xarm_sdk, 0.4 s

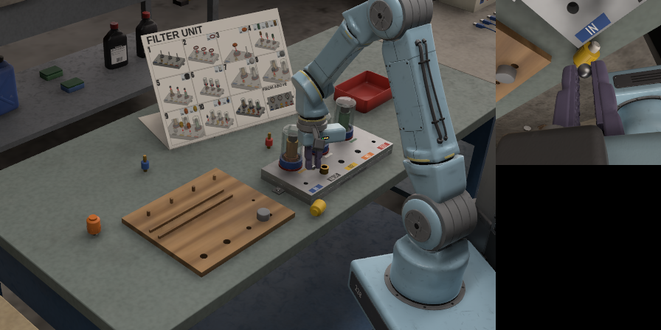R 194 -341 951, 0 17 -99, -100 -2 0, 11. Base. Camera 802 1040 1918, -26 -80 -55, -96 29 4
arm.set_servo_cartesian([193.9, -340.5, 950.6, -179.8, 9.5, -89.1])
arm.set_gripper_position(132)
base.move(0.0, 0.0, 0.0)

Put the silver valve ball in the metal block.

arm.set_servo_cartesian([139.4, -396.6, 933.7, -180.3, 9.5, -80.4])
arm.set_gripper_position(83)
base.move(-0.2, -0.1, 0.0)
